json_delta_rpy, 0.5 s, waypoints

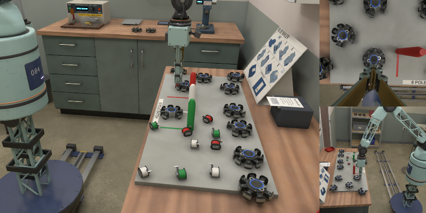R 750 107 911, 1 0 -100, -11 -99 0, 0. Base. Camera 806 -1071 1384, -10 88 -46, 99 12 1

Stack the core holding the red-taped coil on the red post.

{"arm": {"position": {"x": 11.5, "y": -1.1, "z": 10.9}, "rotation": {"roll": 0.0, "pitch": 0.3, "yaw": 0.0}, "grip": 0.23}, "base": {"forward": 0.0, "left": 0.5, "turn_left": 0.0}}
